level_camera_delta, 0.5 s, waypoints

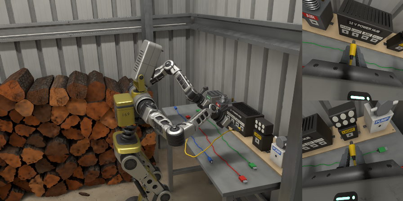R 450 714 1399, 76 63 12, 15 0 -99, 18. L 385 714 1694, 74 63 23, 29 0 -96, 18. Base. Camera 882, -2 35 94, 100 5 0

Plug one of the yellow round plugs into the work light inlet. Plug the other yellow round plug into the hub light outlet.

R575583520500493499482 L576584514500508500482 B500500500
